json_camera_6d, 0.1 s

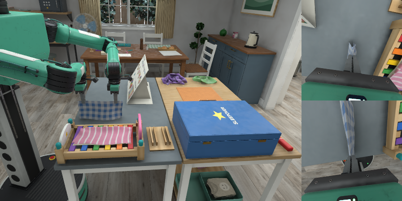R -409 3 1164, -3 88 46, 10 47 -88, 2. L -215 3 1179, -3 88 47, 10 47 -88, 2. Base. Camera 688, 4 -88 -47
{"right": {"position": [-0.409, 0.003, 1.164], "rotation": [0.994, -0.021, 0.104, 0.101, 0.465, -0.879], "gripper": 0.002}, "left": {"position": [-0.215, 0.003, 1.179], "rotation": [0.995, -0.017, 0.103, 0.099, 0.470, -0.877], "gripper": 0.002}, "base": [0.000, 0.000, 0.000]}

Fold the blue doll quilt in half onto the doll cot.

{"right": {"position": [-0.406, -0.018, 1.148], "rotation": [0.994, -0.019, 0.105, 0.102, 0.464, -0.880], "gripper": 0.004}, "left": {"position": [-0.211, -0.018, 1.163], "rotation": [0.995, -0.010, 0.097, 0.090, 0.480, -0.872], "gripper": 0.005}, "base": [0.000, 0.000, 0.000]}
